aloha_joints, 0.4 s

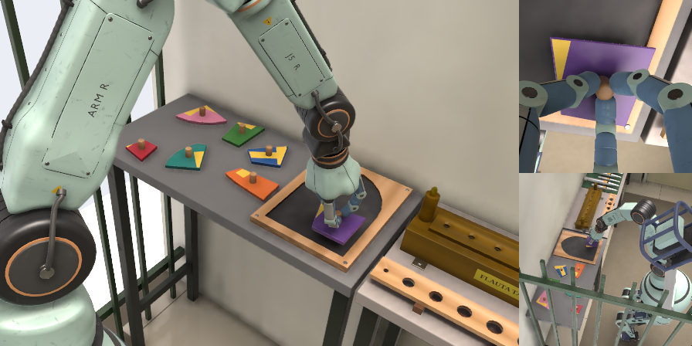R joints 22 15 120 17 19 66, 429 -176 64, 29 -9 -95, -21 -98 3, 10, tips 0 -13 146, 11 6 146, -11 7 146. Torso joints 193. Base. Camera -252 -459 678, 67 45 -60, 59 -80 6
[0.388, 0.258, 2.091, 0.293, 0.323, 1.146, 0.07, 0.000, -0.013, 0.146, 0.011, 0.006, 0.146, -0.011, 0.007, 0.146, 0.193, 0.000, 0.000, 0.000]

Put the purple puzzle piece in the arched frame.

[0.389, 0.289, 2.074, 0.299, 0.329, 1.131, 0.00, 0.000, -0.001, 0.140, -0.005, -0.003, 0.137, 0.003, -0.002, 0.137, 0.193, 0.000, 0.000, 0.000]
